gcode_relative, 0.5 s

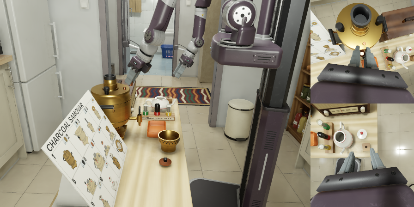R 343 -259 185, 47 17 -87, 35 -94 0, 46. L 472 211 276, 50 -11 -86, -21 -98 0, 17. Base. Camera 122 1208 608, 21 -90 -38, -97 -24 2

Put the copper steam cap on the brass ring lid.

T1 G91 G1 X0.0 Y0.2 Z0.0
T2 G91 G1 X9.0 Y-6.4 Z-4.1 A0.2 B-0.2 C-0.7 S0.4
